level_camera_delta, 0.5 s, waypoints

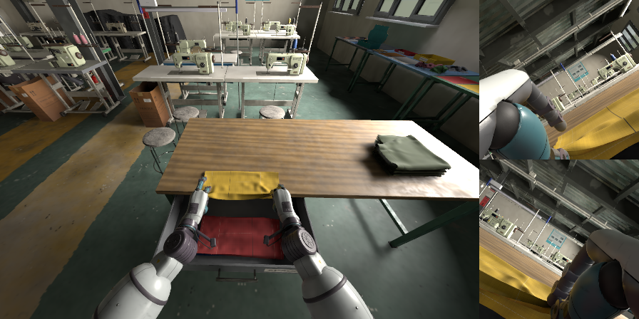R 162 641 410, -3 70 72, -2 -72 70, 0, tips 19 49 153, 30 62 155, 4 64 154. L -151 639 404, 6 69 72, -4 73 -69, 48, tips 18 -42 153, 30 -89 159, 6 -132 160. Base. Head 0 45. Camera 1472, 0 71 71, 100 0 0

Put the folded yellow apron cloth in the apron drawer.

R500500500500500500529t499493500i500531505m503532508 L500500500500500500521t500500499i501479499m500475488 B500500500
